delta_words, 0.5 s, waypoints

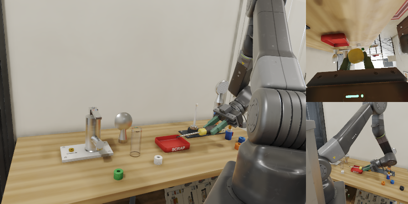R 250 312 802, -76 54 -36, 43 0 -90, 33. Base. Camera 415, 2 26 96, 100 -8 0

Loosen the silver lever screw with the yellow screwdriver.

R left 70 up 70 near 10 tipaway 5 cw 3 tipright 12 close 10 B500500500
